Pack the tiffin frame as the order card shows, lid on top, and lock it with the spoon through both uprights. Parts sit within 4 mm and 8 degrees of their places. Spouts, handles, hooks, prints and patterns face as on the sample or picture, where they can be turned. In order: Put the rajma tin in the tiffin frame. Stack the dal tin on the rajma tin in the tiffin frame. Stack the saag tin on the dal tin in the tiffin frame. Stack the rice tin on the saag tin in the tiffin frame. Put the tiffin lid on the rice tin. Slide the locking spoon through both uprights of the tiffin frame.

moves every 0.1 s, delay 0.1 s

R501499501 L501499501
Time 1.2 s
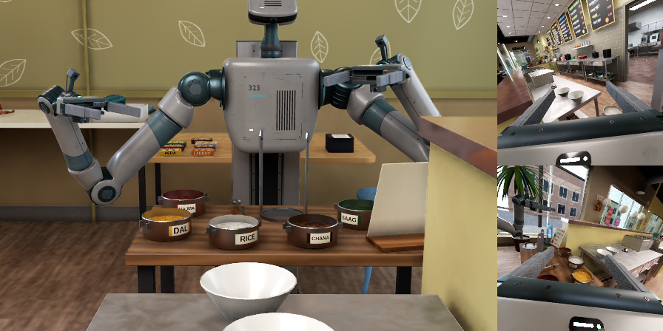C512 R416549658581507442443495418128e383616736 L561526630442507419419504558128e645593694

B496499501
B485496505
B471491510
B458487514
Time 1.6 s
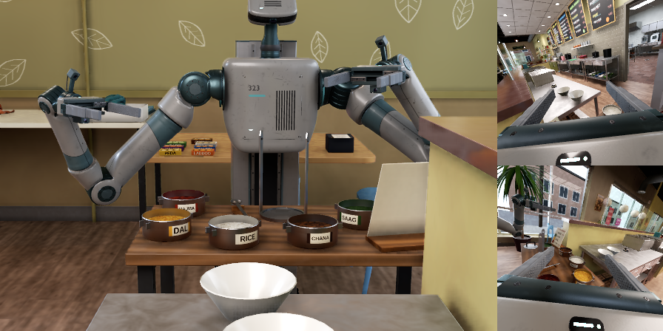C512 R416549659582507443443496418128e382616737 L562527633443508418418503557128e645592697

B448484517
B442483519
B441483520
B445484519
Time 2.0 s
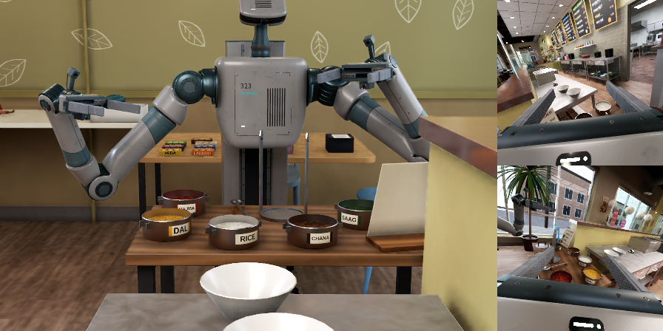C512 R413549679585507448448495415128e375616755 L560526662448507415415504553128e639592731

B452486516
B463489512
B476493508
hold
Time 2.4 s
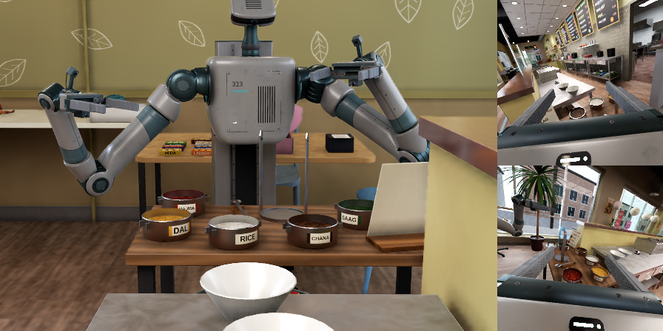C512 R410549692587507451451495413128e369616766 L557526680451507413413504549128e634593751

hold
hold
hold
hold
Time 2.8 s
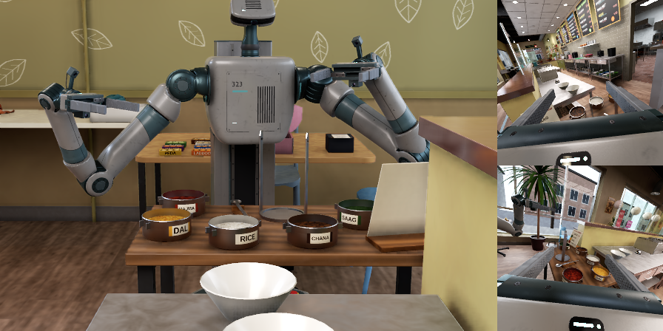C512 R411549690587507451452495413128e369616765 L558527678451508413413503549128e634593752

hold
hold
hold
hold
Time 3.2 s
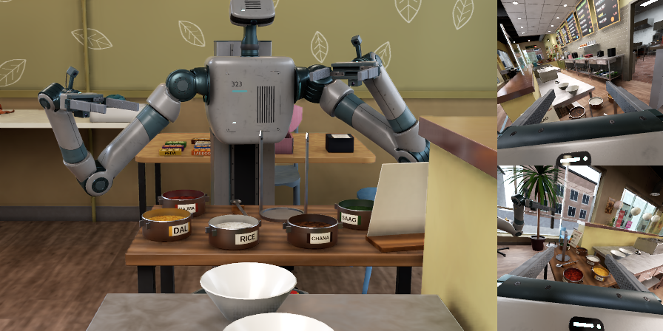C512 R410549691587507451451495413128e369616766 L558526679451507413413504549128e634592752

hold
R502501501500500501500
R510511495502498504500
R520523489504497508500
R530535482506495512500
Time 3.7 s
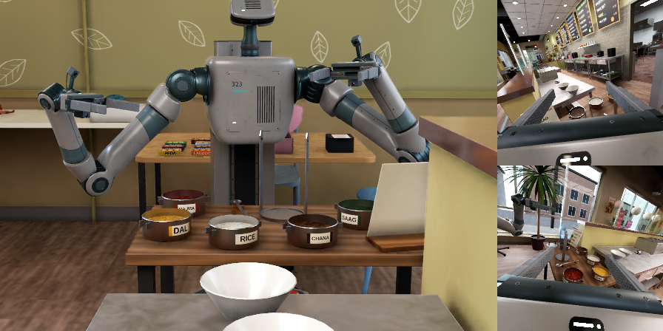C512 R412551690587509452452495412128e369616765 L558526679451507413413504549128e634592752

R536542479507494515500
R538547478508493517500
R538548477508493517500
R538549477508493517500
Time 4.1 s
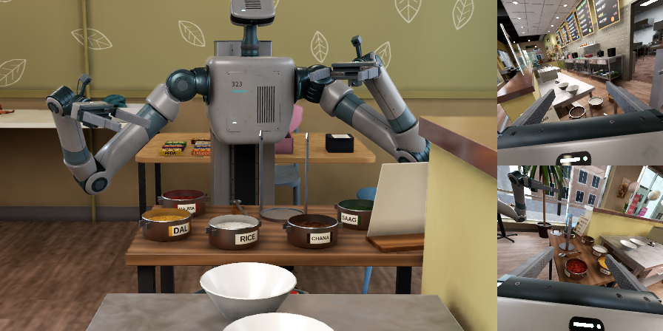C512 R424565683587528460460495409128e367612762 L558526679451507413413504549128e634592752

R538548477508493517500
R538548477508493518500e498485470
R538547477508493518500e501485465
R536546478507494517500e507487462
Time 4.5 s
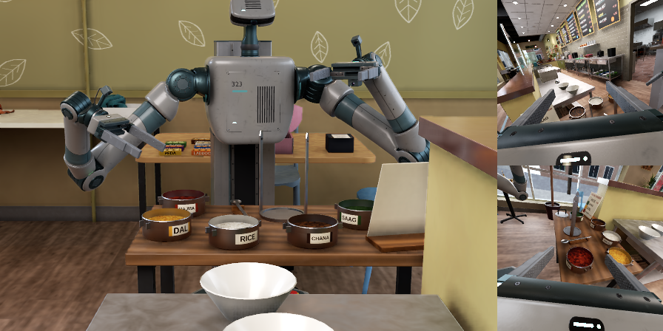C512 R436581675583548471469497405128e366607753 L558526679451507413413504549128e634592752

R534543479507494516500e510490462
R528537482506495514500
R522528486505496511500
R514517492
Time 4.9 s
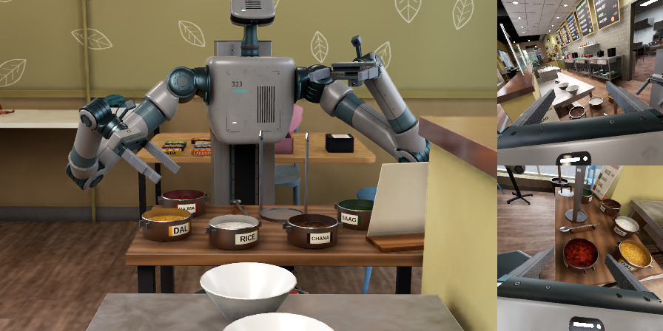C512 R447596668575564481476499403128e369604741 L558526679451507413413504549128e634592752

hold
R502502500500500501500
hold
hold
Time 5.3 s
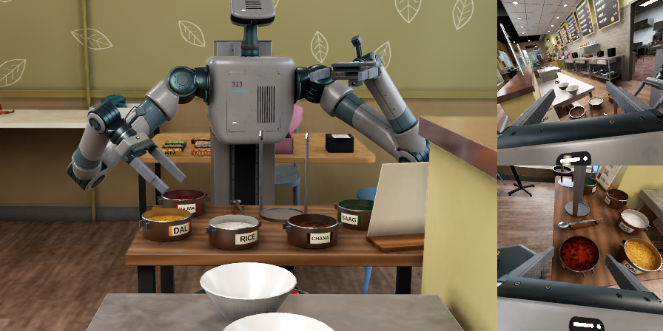C512 R450599666572567483477500403128e370604739 L558526679451507413413504549128e634592752

hold
hold
R501498501
R501497502
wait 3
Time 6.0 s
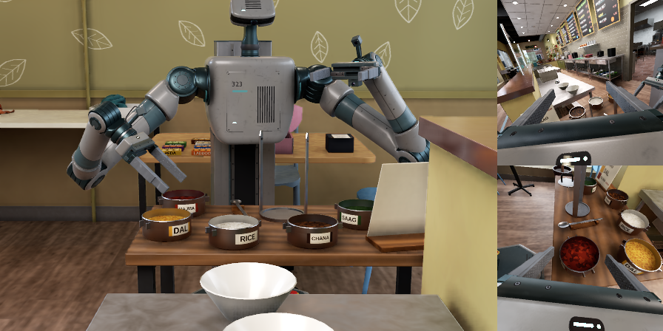C512 R450599667572567483477500403128e370604739 L558526679451507413413504549128e634592752

hold
R506509499
R511519498
R516527497
R517529497
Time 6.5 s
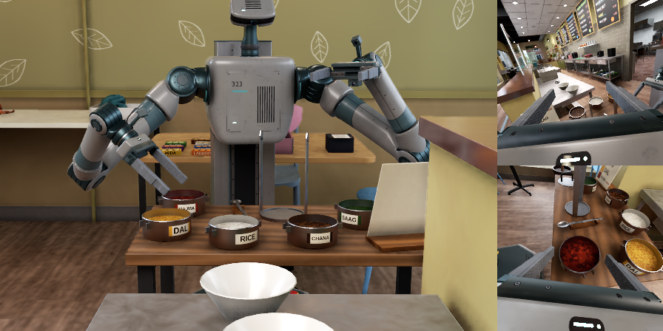C512 R452602666572567483477500403128e372606740 L558526679451507413413504549128e634592752

R516527497
R515524498
R510516499
hold
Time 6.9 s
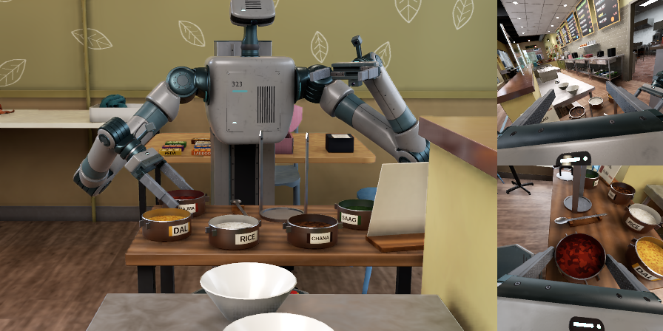C512 R457611665572567483477500403128e376611741 L558526679451507413413504549128e634592752

hold
hold
hold
R500499501500500500477
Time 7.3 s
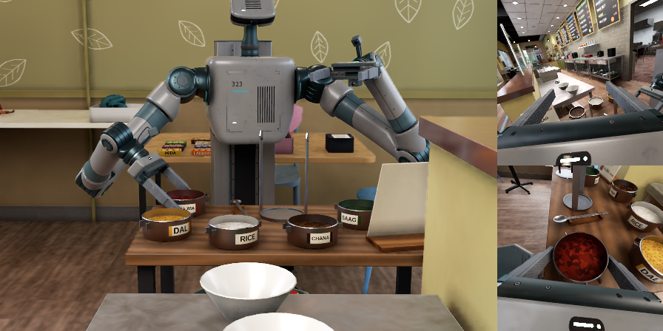C512 R458613665572567483477500403128e376611741 L558526679451507413413504549128e634592752

hold
hold
hold
R501490501e503500494
R504475500500501500500e503494486
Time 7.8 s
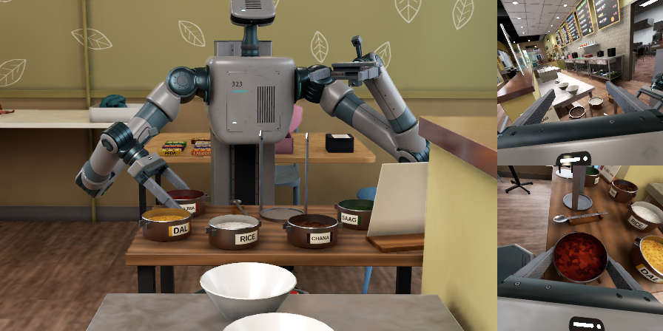C512 R458613665572567483477500403117e376611741 L558526679451507413413504549128e634592752

R510456499499504500500e505488476
R518443498499507500500
R525435497499509500500
R529433497500510499500
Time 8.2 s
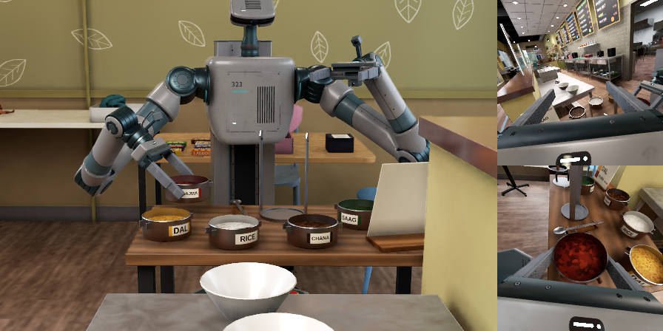C512 R462600664571567480472500404117e377608735 L558526679451507413413504549128e634592752

R530433496500511499500e521474452
R530434497499511499500
R530434496499511499500
R530434497499511499500e522456451
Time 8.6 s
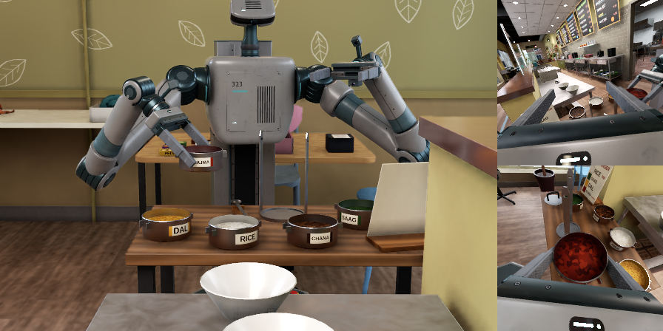C512 R473576662567567470459500409117e385596716 L558526679451507413413504549128e634592752

R532436496500511499500e520449452
R536439496500512499500e519442454
R543447496499512499500e526444457
R552459495499513499500e537453460
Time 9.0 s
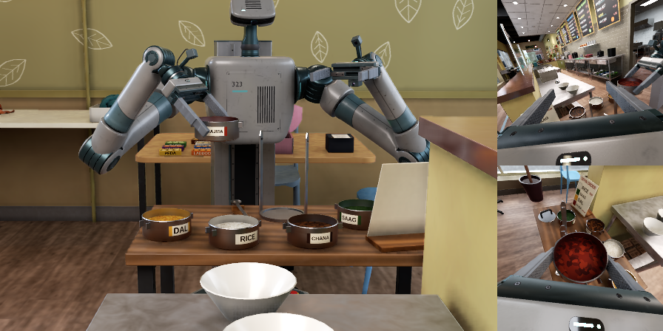C512 R484556661562568461447500415117e393578700 L558526679451507413413504549128e634592752

R560473495499512499500e542459465
R565488494500512499500e550470469
R566497494500511500500
R565502494500511500500e556483477
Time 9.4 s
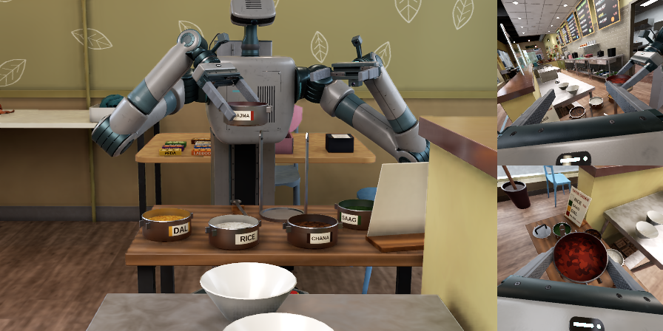C512 R505551658556567452435500424117e409566689 L558526679451507413413504549128e634592752

R559503495499509499500e548482483
R549502497499508499500e540485487
R533501498499505499500e529492492
R517500500e518498496
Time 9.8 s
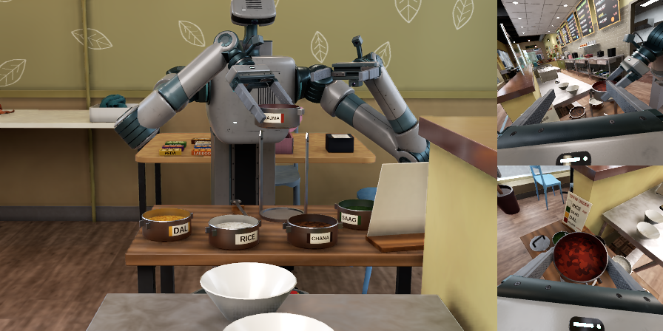C512 R523552657551567446428500431117e424560683 L558527679451507413413504549128e634592752

R506499500e507501499
Re500501500
hold
hold
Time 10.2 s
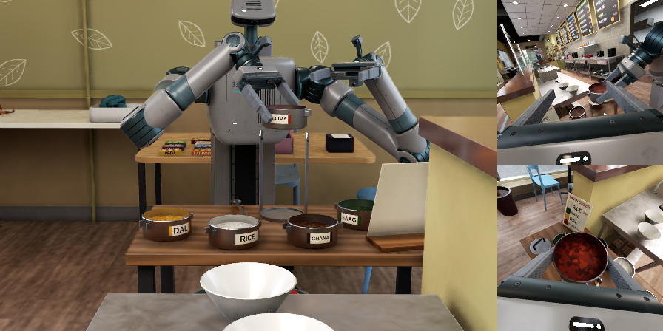C512 R525552656551567446427500431117e426560683 L558526679451507413413504549128e634592751

hold
hold
R498498501
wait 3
R498504502500501500500
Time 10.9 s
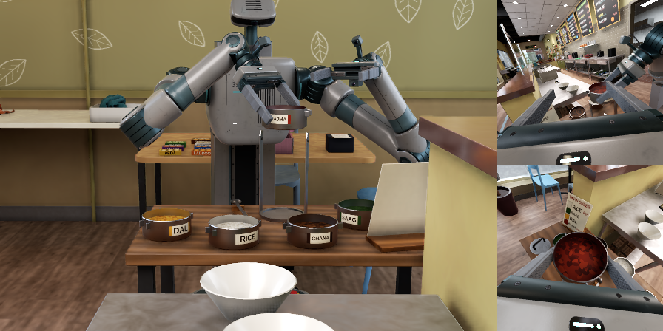C512 R525552656551567446427500431117e425560683 L558526679451507413413504549128e634592751

R498511502
R498519502
R499523501
R499528501
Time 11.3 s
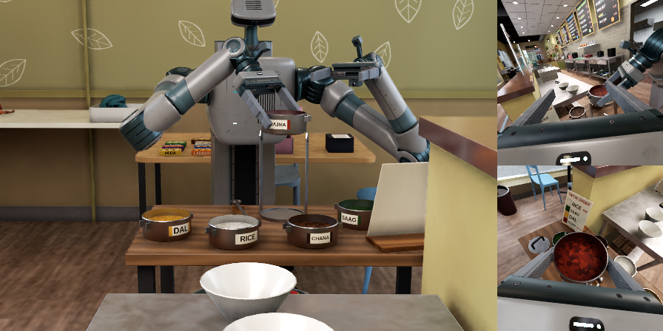C512 R525558656550567446427500432117e424564684 L558526679451507413413504549128e634592751

R499532501
R498539502
R498544502
R499551502
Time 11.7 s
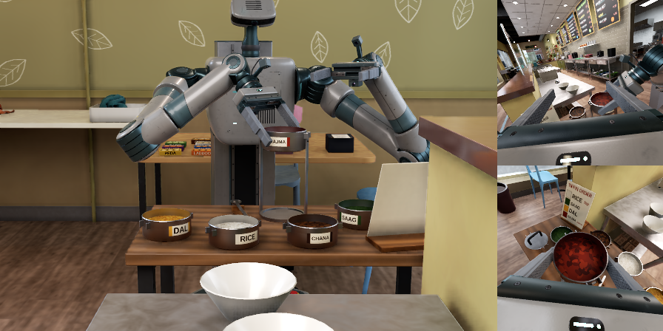C512 R524571656550567446427500432117e421573687 L558526679451507413413504549128e634592751

R499556501
R499559501
R499559502
R499557502
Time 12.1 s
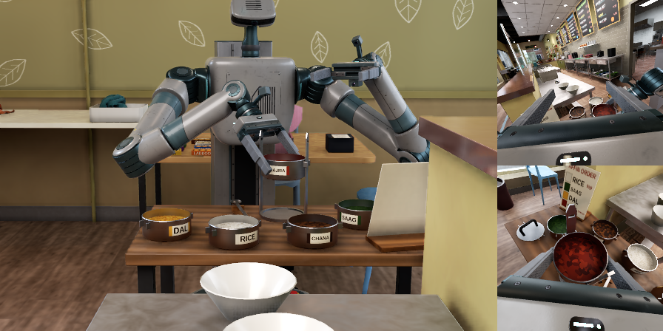C512 R525591656550567446427500432117e417587694 L558526679451507413413504549128e634592751

R498554502
R498545502
R499534502
R499523502
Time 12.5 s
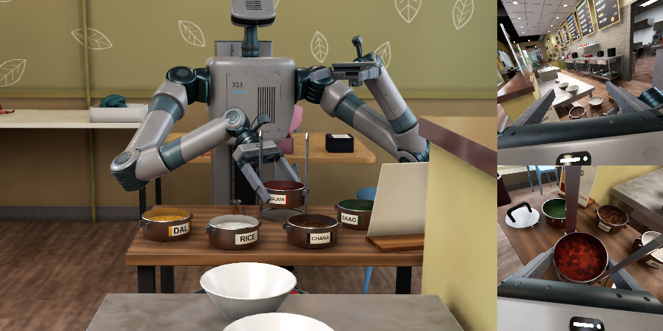C512 R524607656551567446427500432117e413597701 L558526679451507413413504549128e634592751

R499515502
R499508502
hold
hold
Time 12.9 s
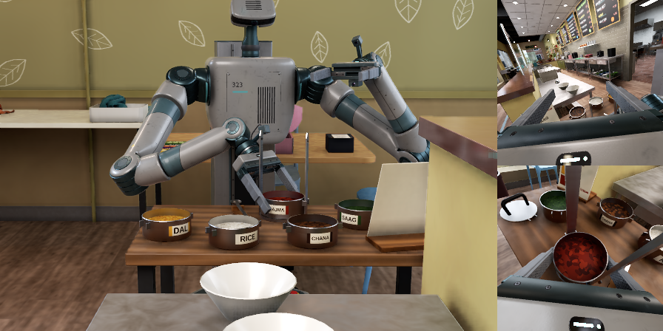C512 R524612656551567446427500432117e413599702 L558526679451507413413504549128e634592751

R499499501
hold
hold
R499500501500500500511
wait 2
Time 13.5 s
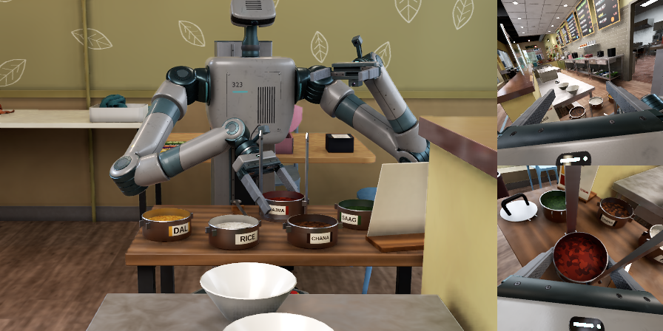C512 R524612656551567446427500432128e412599703 L558526679451507413413504549128e634592751

hold
R495492506
R487479515
R477465525
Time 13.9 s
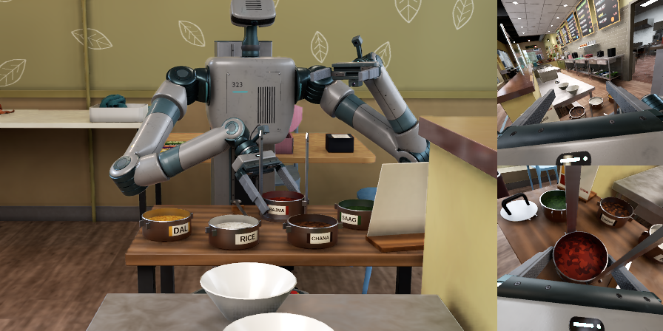C512 R523610658551567446427500432128e412599702 L558527679451507413413504549128e634592751

R469455533
R464450535e476472494
R460448533e472467493
R457455518500495501500
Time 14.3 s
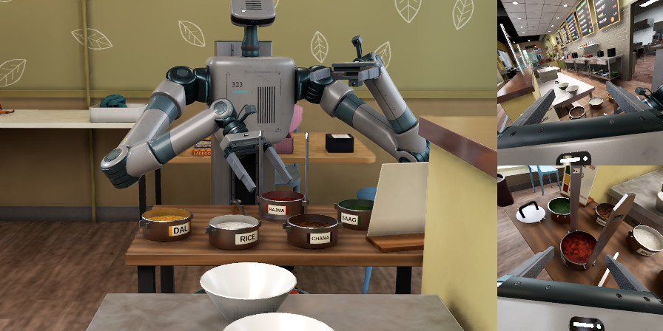C512 R512594668551567445427500432128e404591701 L558526679451507413413504549128e634592752

R453468496501488501500
R450480474501482502500
R448487461501480501500
R448490455500479501500
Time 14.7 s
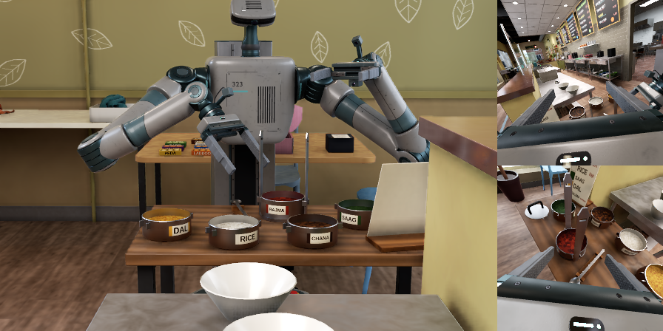C512 R496586663558568455439499421128e384580706 L558526679451507413413504549128e634592752

R448491453500479500500
R448493452500479500500
R448496452500480500500
R449501453500479501500
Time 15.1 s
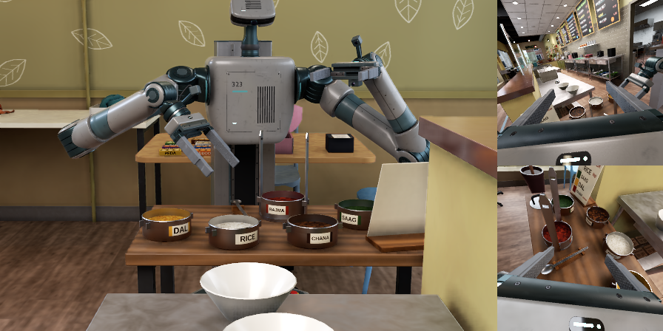C512 R479584647566569471460500408128e372573712 L558526679451507413413504549128e634592752

R450506454500479501500
R450512455500479501500
R451518455499479501500
R453522458499480502500
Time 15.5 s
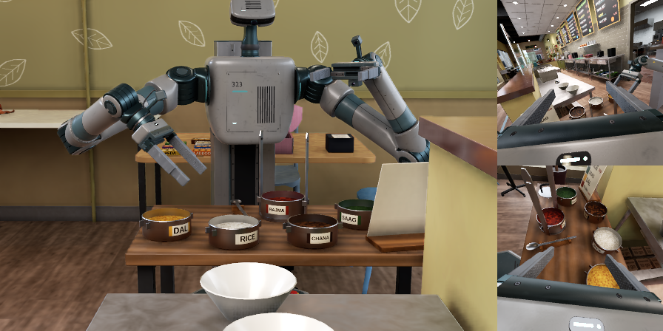C512 R462588631571569488483500401128e375570709 L558526679451507413413504549128e634592752

R457525462499481502500
R462525467500483502500
R468523472500486502500
R474519478500488502500
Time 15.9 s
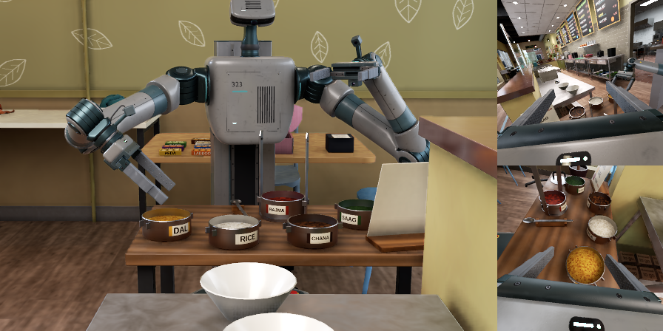C512 R449596618572569503504500400128e387566699 L558526679451507413413504549128e634592752

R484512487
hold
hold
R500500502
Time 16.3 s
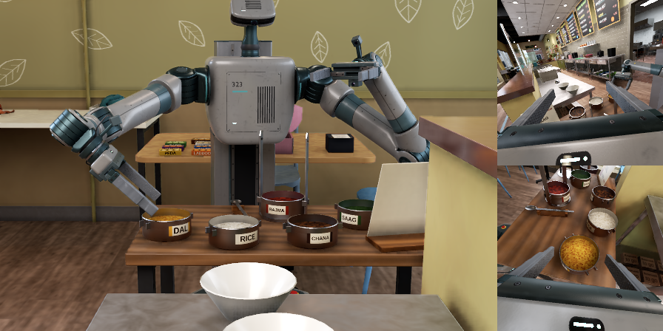C512 R445599615571570508511500401128e393563694 L558526679451507413413504549128e634592752

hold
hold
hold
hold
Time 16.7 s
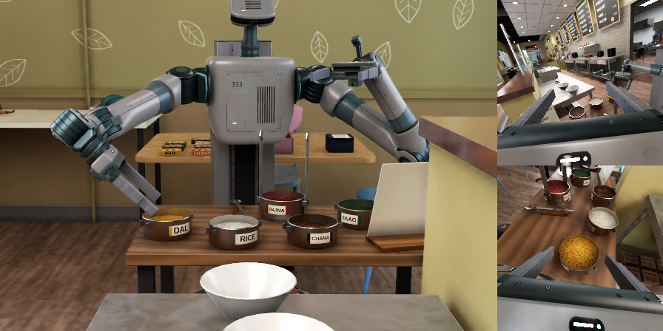C512 R445599615570571508510500401128e393563694 L558526679451507413413504549128e634592752

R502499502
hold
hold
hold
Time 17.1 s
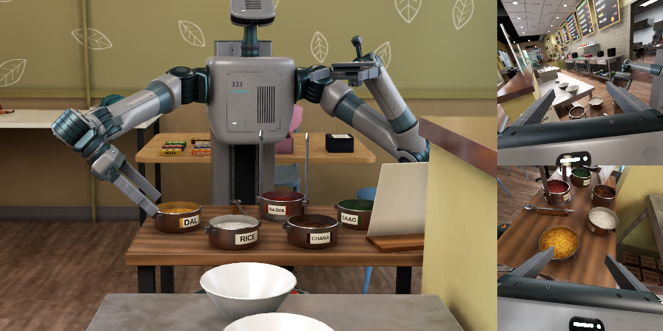C512 R445599615570571507510500401128e393563694 L558526679451507413413504549128e634592752

R501499504
R504499516
R508499530
R511499542
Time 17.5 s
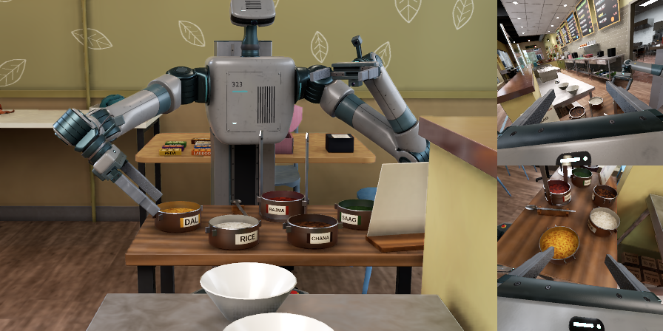C512 R446599617570571508510500401128e392564695 L558526679451507413413504549128e634592752

R514500547
R516507539
R517516527
R518523514
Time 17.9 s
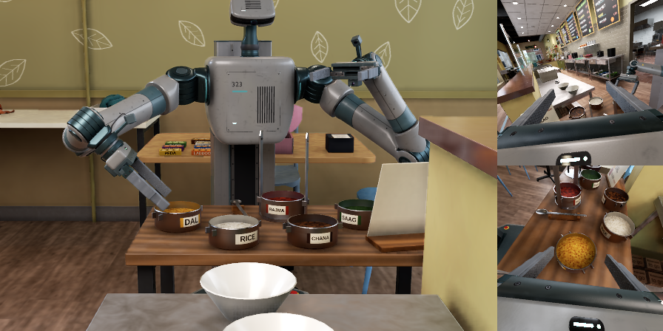C512 R450600631570571507510500401128e380571705 L558526679451507413413504549128e634592752

R517527507
R517527504
R515525503
R511517503
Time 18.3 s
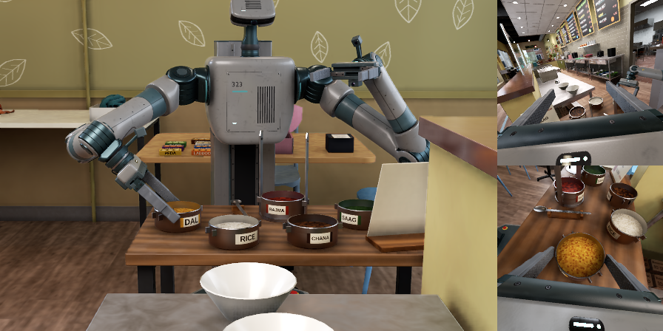C512 R456611633570571507510500401128e381577707 L558526679451507413413504549128e634592752

hold
R502502501
hold
hold
